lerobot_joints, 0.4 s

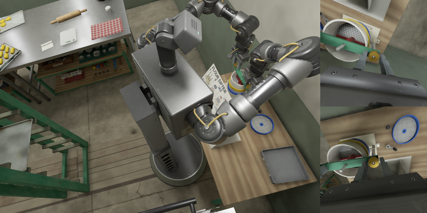R joints 115 2 -132 104 -45 15 -160, 502 -72 208, 0 0 -100, -20 -98 0, 36. L joints 100 10 -110 91 -72 9 162, 547 92 208, 0 0 -100, 14 99 0, 36. Torso joints 880. Base. Camera -109 -432 1154, 10 48 -87, 87 -46 -15
{"right_j1.pos": 114.5, "right_j2.pos": 1.7, "right_j3.pos": -132.1, "right_j4.pos": 103.6, "right_j5.pos": -45.1, "right_j6.pos": 14.8, "right_j7.pos": -159.9, "right_grip.pos": 33, "left_j1.pos": 100.1, "left_j2.pos": 10.4, "left_j3.pos": -109.7, "left_j4.pos": 90.8, "left_j5.pos": -72.0, "left_j6.pos": 9.2, "left_j7.pos": 162.1, "left_grip.pos": 33, "t1.pos": 880.2, "forward.pos": 0.0, "left.pos": 0.0, "turn_left.pos": 0.0}

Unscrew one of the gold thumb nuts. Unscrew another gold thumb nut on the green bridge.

{"right_j1.pos": 111.8, "right_j2.pos": 3.6, "right_j3.pos": -127.2, "right_j4.pos": 102.9, "right_j5.pos": -51.2, "right_j6.pos": 13.2, "right_j7.pos": -126.9, "right_grip.pos": 33, "left_j1.pos": 102.9, "left_j2.pos": 9.4, "left_j3.pos": -114.8, "left_j4.pos": 91.6, "left_j5.pos": -67.1, "left_j6.pos": 11.7, "left_j7.pos": 128.6, "left_grip.pos": 33, "t1.pos": 879.7, "forward.pos": -0.2, "left.pos": 0.0, "turn_left.pos": 0.0}
